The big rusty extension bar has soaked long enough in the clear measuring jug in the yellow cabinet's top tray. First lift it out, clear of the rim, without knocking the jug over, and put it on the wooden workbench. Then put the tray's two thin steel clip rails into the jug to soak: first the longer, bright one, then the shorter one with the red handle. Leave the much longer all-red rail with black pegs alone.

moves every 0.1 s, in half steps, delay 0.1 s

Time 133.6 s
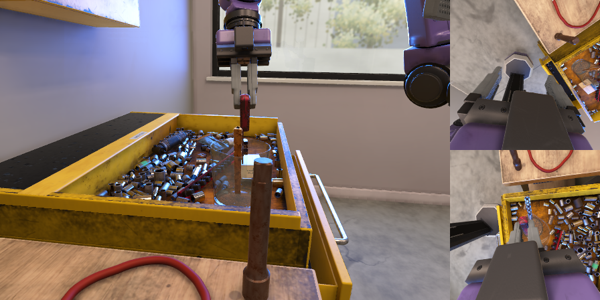C517 R514519379503591458400505503016e590438404 L552489301500600500445500583094e634454298

R509598513e466516499
R507582510e468516499
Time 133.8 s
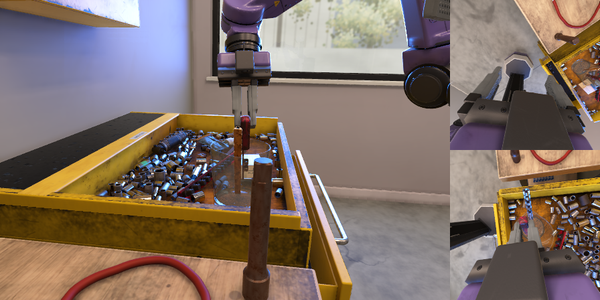C517 R514528380503591458400505503016e588439403 L552489301500600500445500583094e634454298

R504562507
R502546503
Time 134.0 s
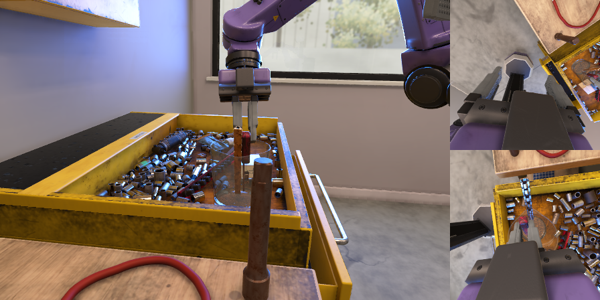C517 R515535381503591458400505503016e585440403 L552489301500600500445500583094e634454298

R501528502
R502518499
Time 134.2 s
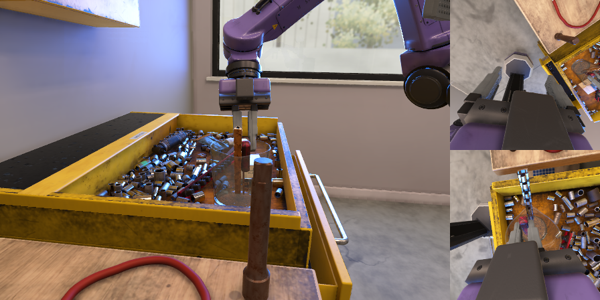C517 R515538381503591458400505504016e583441403 L552489301500600500445500583094e634454298

hold
R502504499
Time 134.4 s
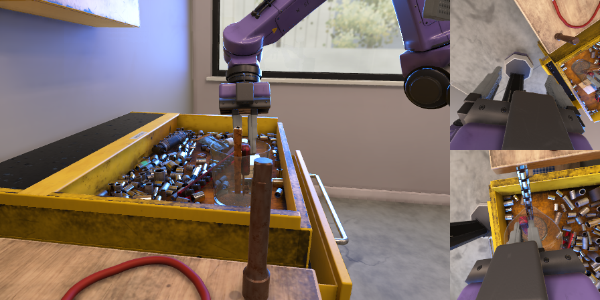C517 R515540381503591458400505504016e582442403 L552489301500600500445500583094e634454298

hold
hold
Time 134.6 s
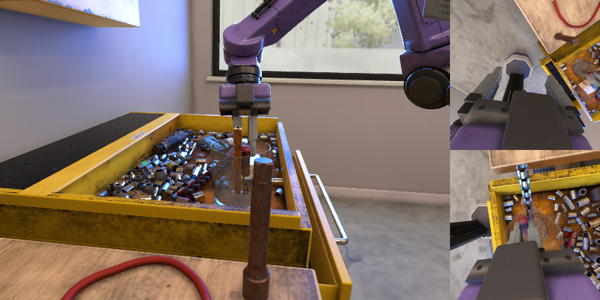C517 R515540381503591458400505504016e582442403 L552489301500600500445500583094e634454298

hold
R500498500500500500510
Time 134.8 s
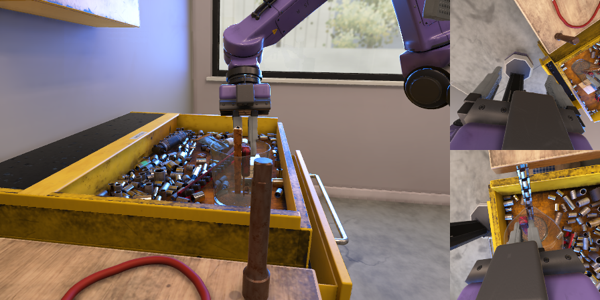C517 R515540381503591458400505504016e582442403 L552489301500600500445500583094e634454298

R500498500500500500507
hold
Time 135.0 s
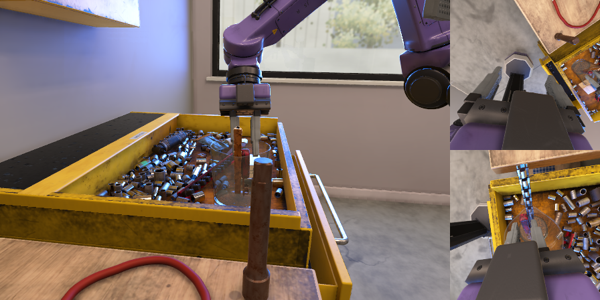C517 R515540381503591458400505504026e582442403 L552489301500600500445500583094e634454298

R499490503
R499476506
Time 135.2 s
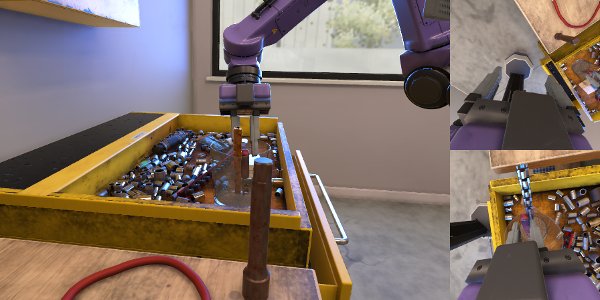C517 R515540381503591458400505504023e582442403 L552489301500600500445500583094e634454298

R499450513
R498428518500500500516
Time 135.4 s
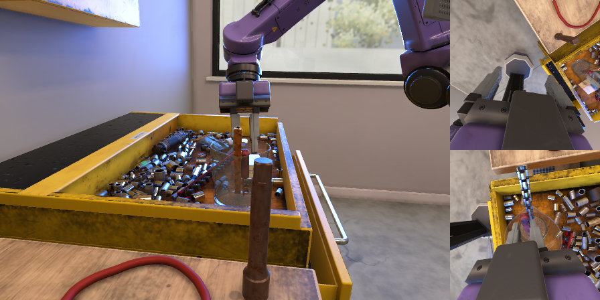C517 R515538381503591458400505504023e583441403 L552489301500600500445500583094e634454298

R498404525e538480511
R497392528500500500518e539482508
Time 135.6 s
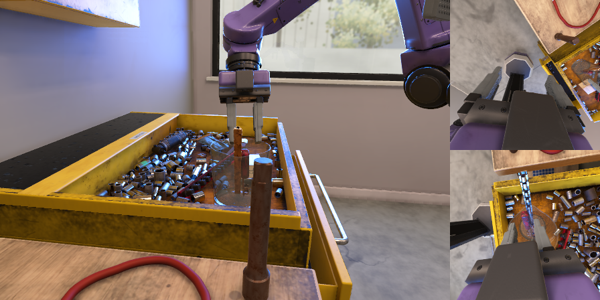C517 R515532383503591458400505504039e585440404 L552489301500600500445500583094e634454298

R497392528e534484494
R498402525500498500505e527490480
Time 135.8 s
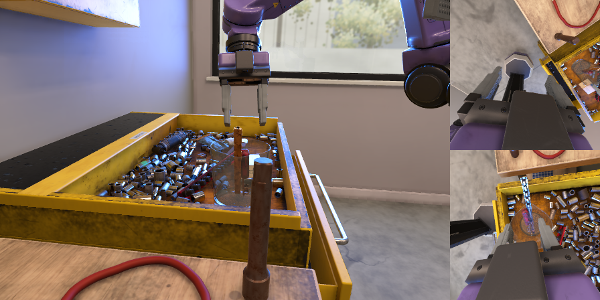C517 R514524385503591458400505504055e588439405 L552489301500600500445500583094e634454298

R498426518e517496475
R499448513e509498477
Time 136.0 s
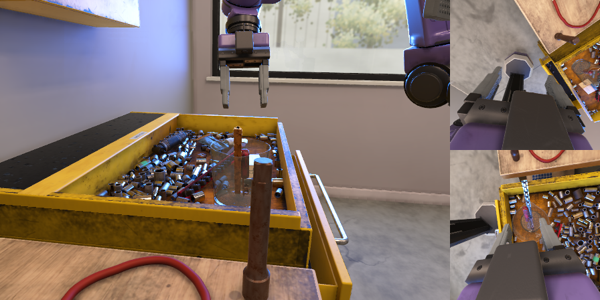C517 R514516387503591458400505503060e591437404 L552489301500600500445500583094e634454298

R499472506
R499486503
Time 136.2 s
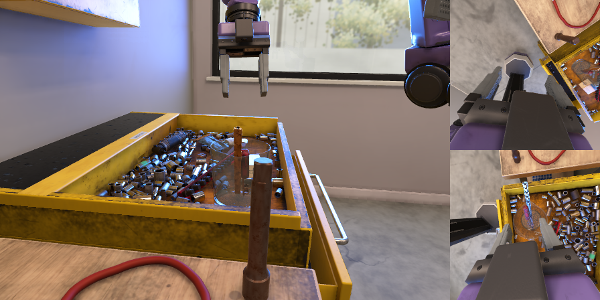C517 R514512388503591458400505503060e592437402 L552489300500600500445500583094e634454298

hold
hold
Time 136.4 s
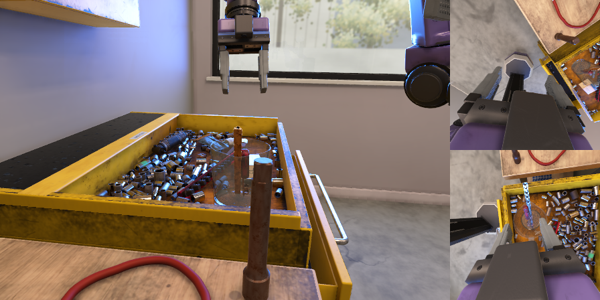C517 R514511388503591458400505503060e592437402 L552489301500600500445500583094e634454298

R500500500
hold
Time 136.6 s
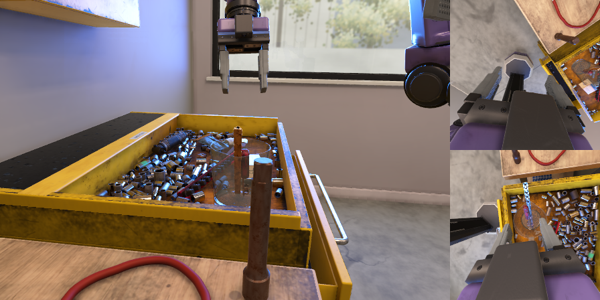C517 R514511388503591458400505503060e592437402 L552489301500600500445500583094e634454298

hold
hold
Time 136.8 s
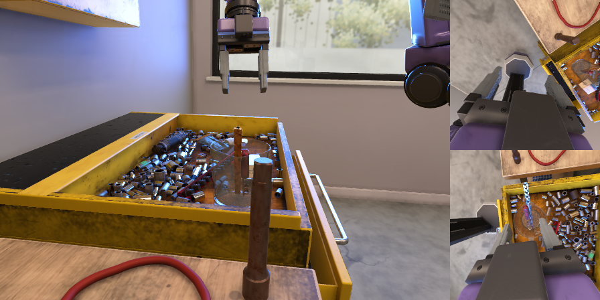C517 R514511388503591458400505503060e592437402 L552489301500600500445500583094e634454298

hold
hold
